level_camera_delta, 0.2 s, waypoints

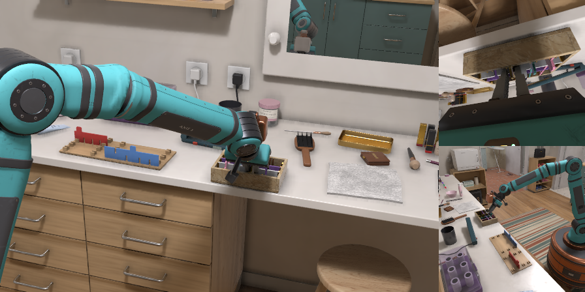R 111 632 1282, 19 72 67, -96 0 28, 14. Camera 690, 1 41 91, 100 -3 0

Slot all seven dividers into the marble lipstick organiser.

R499489501
